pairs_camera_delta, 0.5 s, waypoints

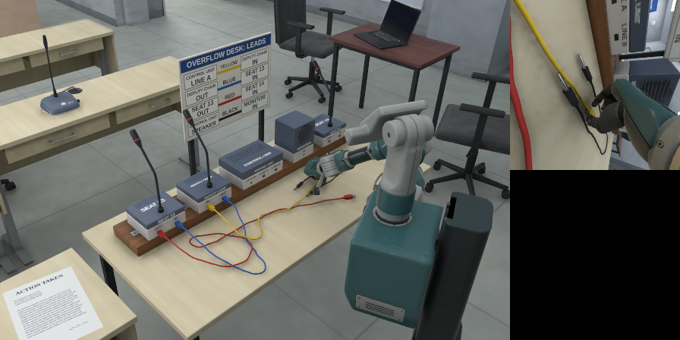R 249 36 1975, 37 38 85, -80 -34 50, 8, tips 15 30 124, 16 64 125, 6 43 74, -10 40 66, -22 39 59. Base. Camera 1128, 0 -84 -55

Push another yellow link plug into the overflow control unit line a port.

position x=-3 y=+4 z=+4 rotation rx=+0.0 ry=+0.0 rz=+0.1 grip=-8 thumb thumb_x=+1 thumb_y=+11 thumb_z=-3 index index_x=+1 index_y=-11 index_z=-3 middle middle_x=+0 middle_y=+0 middle_z=-6 ring ring_x=+0 ring_y=+0 ring_z=-5 little little_x=+1 little_y=+1 little_z=-5
